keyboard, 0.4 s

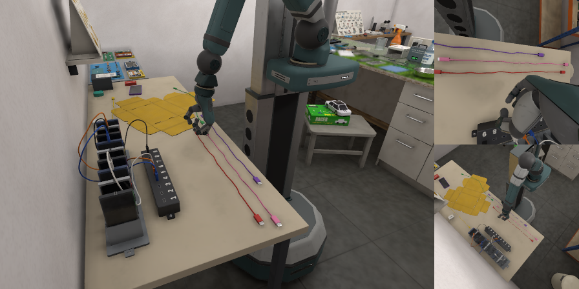R -94 431 829, -70 70 15, 61 70 -37, 6, tips 18 32 106, 18 62 108, 6 43 74. Base. Camera 556, 0 51 86, 100 0 0

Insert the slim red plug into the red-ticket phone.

> d34 f12 s3 i10 q16 l18
